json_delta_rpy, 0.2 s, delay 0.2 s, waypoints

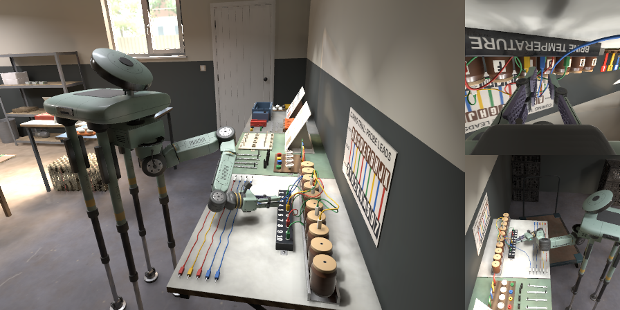R 765 142 893, 70 70 -16, -71 70 -2, 20. Base. Camera 1137 -780 1501, -49 79 -38, 86 51 -3

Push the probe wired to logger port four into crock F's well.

{"arm": {"position": {"x": -31.6, "y": 12.2, "z": 35.4}, "rotation": {"roll": -8.9, "pitch": 10.4, "yaw": 5.5}}, "base": {"forward": -0.2, "left": 0.0, "turn_left": 0.0}}
